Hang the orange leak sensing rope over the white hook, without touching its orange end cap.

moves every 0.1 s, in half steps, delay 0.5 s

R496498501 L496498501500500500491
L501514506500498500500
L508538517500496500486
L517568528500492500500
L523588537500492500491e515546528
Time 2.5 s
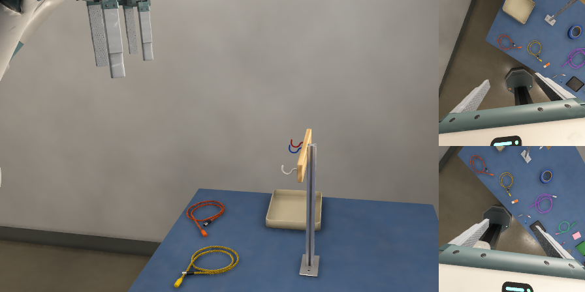C521 R444543468500600500542500409128e442493385 L444551553500600500542500409128e382497609

L527602544500492500500e516552530
R498498500 L530610546500492498491e516558532
L530614546500492498500e518564531
L530616546500492498491e519566529
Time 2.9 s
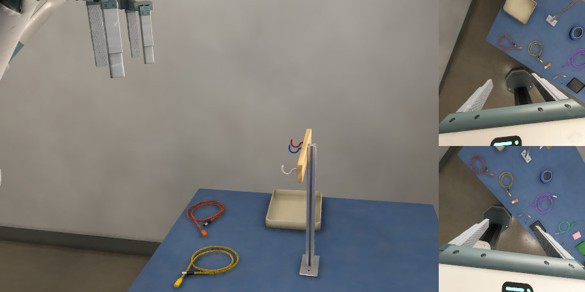C521 R444543468500600500542500409128e442493385 L445554555500600500544500410110e382499610

L530616548500490500500e519566527
L530616548500490500491e519566523
L530618548500492498500e520568521
L532618548500492498491e520572519
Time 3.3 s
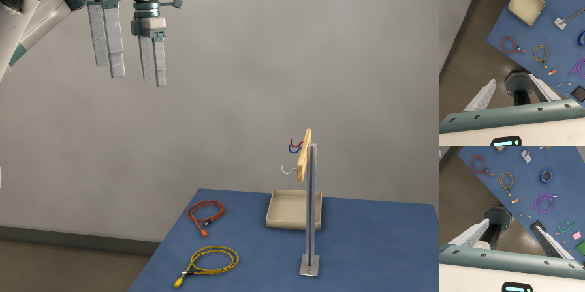C521 R445543468500600500542500409128e442493385 L451573562499600500548500412092e385507615

L530616546500492498500e520570515
L530618546500492498491e521570511
L528618546500492498500
L529620544500492498496
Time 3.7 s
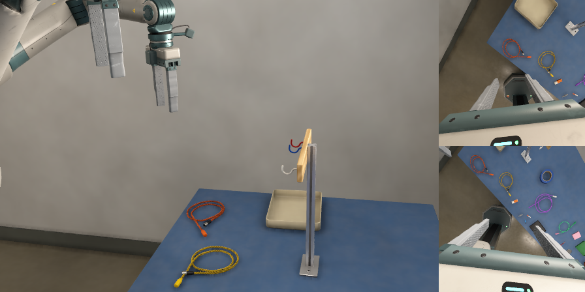C521 R444543468500600500542500409128e442493385 L457594571499600500553500415074e388519620

L527620542500492498500
L523622537500490498500
L520624533500490498500e523572495
L517624528500492498500
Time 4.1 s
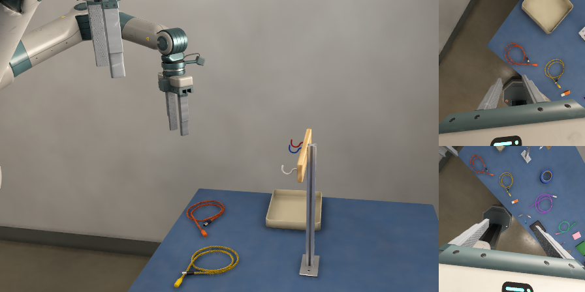C521 R444543468500600500542500409128e442493385 L463615579499600500557500418056e391531623

L515620522502492498500
L510612515502492498500
L505598509500492498500
L501582504500492498500
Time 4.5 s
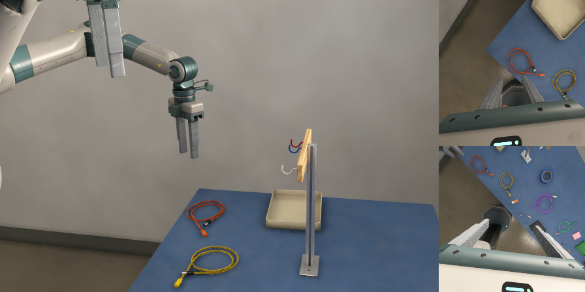C521 R445543468500600500542500409128e442493385 L468637586499600499562500421052e395544624

L500558502500494498500
hold
L498508500
hold
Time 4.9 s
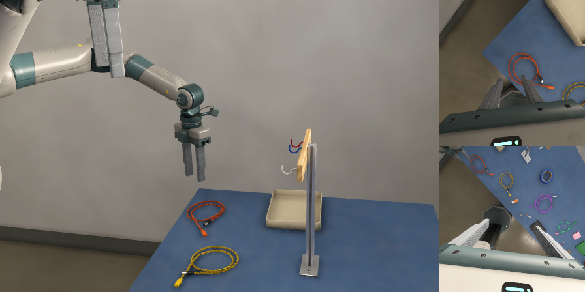C521 R445543468500600500542500409128e442493385 L471658590499600500566500424052e399557622

hold
hold
hold
hold
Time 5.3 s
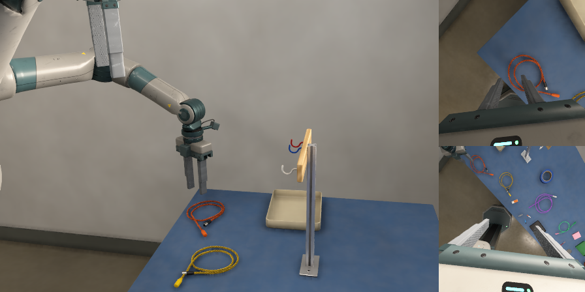C521 R445543468500600500542500409128e442493385 L471668590500600500568500427052e400564621

L496496501
hold
L496496499
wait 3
L498524500
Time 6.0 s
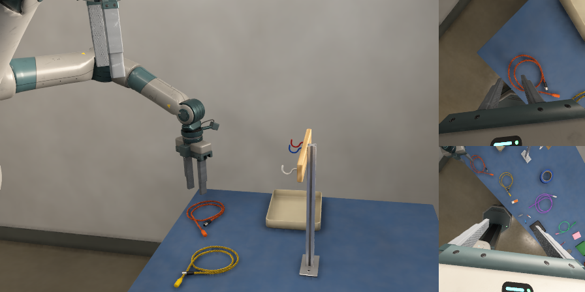C521 R445543468500600500542500409128e442493385 L471668590500600500568500427052e400564621

L500550500
L498564502
L500558502500498500500
L498546502
L498534500
L498520500
